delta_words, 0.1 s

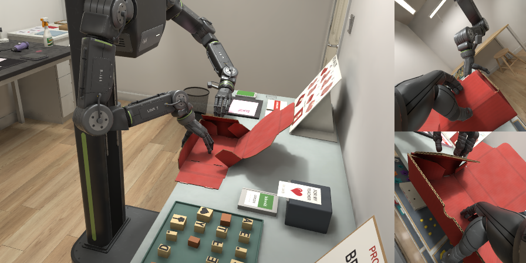R 26 611 1121, -10 99 -1, 99 10 1, 81, tips 13 -7 103, 18 89 104, 3 90 105, -11 90 102, -23 87 86. L 107 536 1254, -10 88 -46, 19 47 86, 40, tips 13 -13 105, 18 -66 105, 4 -66 105, -11 -66 102, -24 -67 92. Base. Camera 1430, 2 44 90, 100 -5 0

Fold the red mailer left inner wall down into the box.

R left 2 down 9 tipleft 2 close 1t500502501i500500500m502498502r500500500l500501499 L right 1 down 1 tipaway 0t501499499i500499500r500500500 B500500500
